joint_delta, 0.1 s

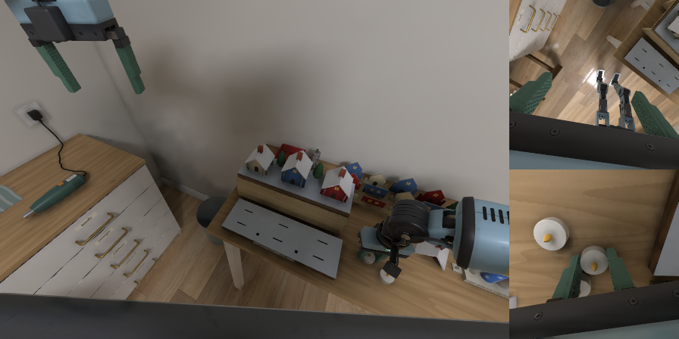R joints 85 62 -106 113 -113 64 66, 368 -317 816, 1 0 -100, 14 99 0, 35. L joints -18 145 40 88 135 -87 31, 471 287 1261, 0 0 -100, 0 -100 0, 110. Torso joints 491. Base. Camera 128 4 1416, 69 3 -72, 5 -100 0

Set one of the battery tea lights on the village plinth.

R513509505516510515482497 L500500500501500500500500 B500500500
